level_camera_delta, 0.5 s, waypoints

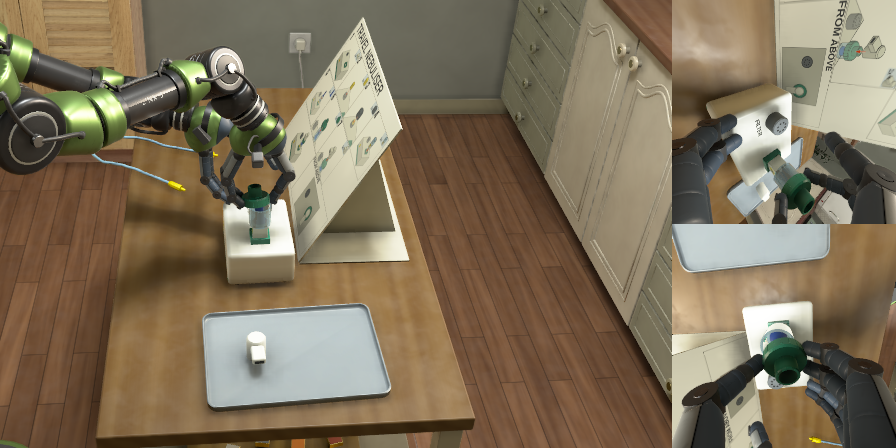R -84 831 1194, -1 100 -3, -99 -2 -16, 37, tips 0 -28 145, 12 27 146, -12 26 146. L -102 856 1283, 65 74 -19, 75 -66 0, 93, tips 0 54 146, 12 -58 146, -12 -53 146. Base. Camera 980, 4 59 80, 100 -6 0

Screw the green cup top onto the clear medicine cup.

R516502500499629496485t500519494i500484495m500487497 L499503499500501499503t500500499i500494499m500500500 B500500500
